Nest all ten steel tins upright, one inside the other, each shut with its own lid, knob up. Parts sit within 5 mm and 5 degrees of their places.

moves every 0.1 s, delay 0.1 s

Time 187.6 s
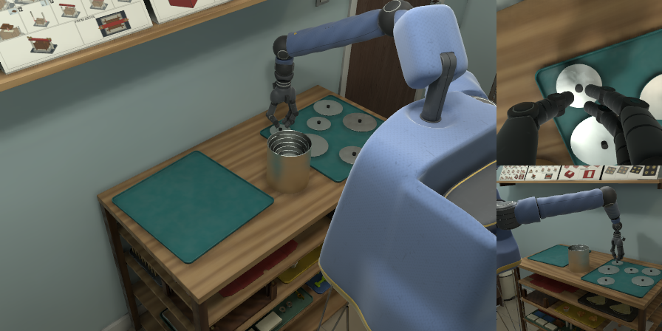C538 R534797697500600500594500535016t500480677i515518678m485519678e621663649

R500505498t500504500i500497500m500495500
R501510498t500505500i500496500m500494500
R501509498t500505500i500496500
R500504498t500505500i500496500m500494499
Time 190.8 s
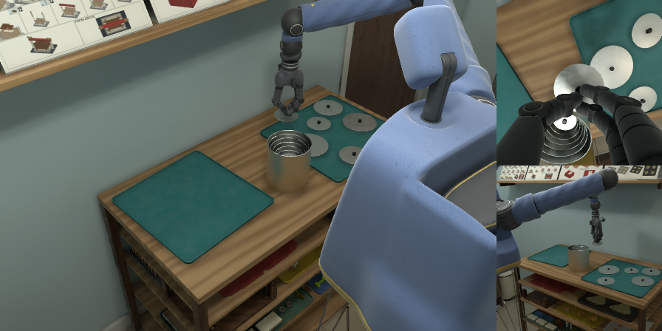C538 R535753653500600501595500530000t500494675i515510678m485504676e639638645

R502486443499502500500e498480493
R502489442498502500500e498491496
R502492444498502499500e494495498
R502499448
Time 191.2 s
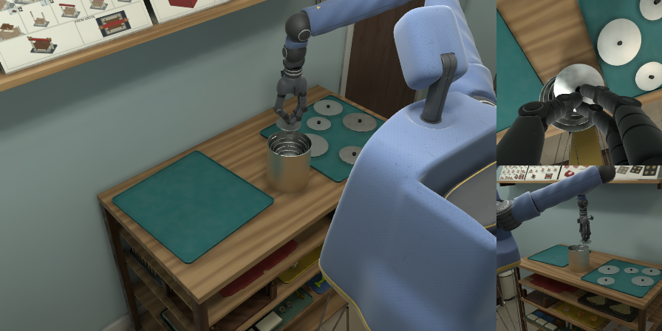C538 R536748630499600501596500528000t500494675i515510678m485504676e638629641

R501507454
R501515470499501500500
R500517486
R500512496
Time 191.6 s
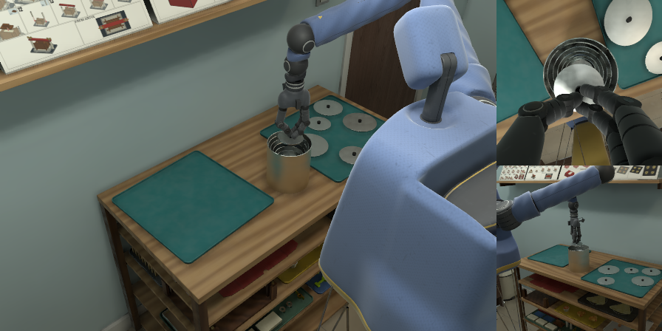C538 R536752615500600501597500526000t500494675i515510678m485504676e634629642

R500504498
hold
hold
hold
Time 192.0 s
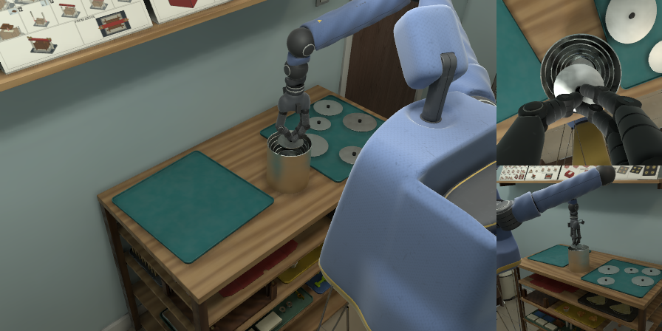C538 R537755614500600500597500526000t500494675i515510678m485504676e633632643

hold
R501498506499500506500
R502498512498500511500
R504508510498500509500e535518505
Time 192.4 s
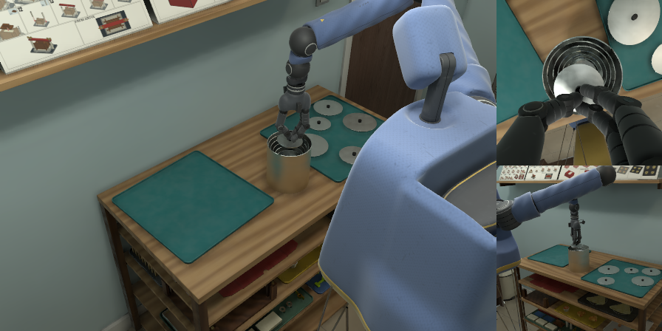C538 R536755616495600499596505526000t500494675i515510678m485504676e637633643

R502520504e511517505
R498529499e498519506
R497530498500500500500e496520506
R499527498e498519505
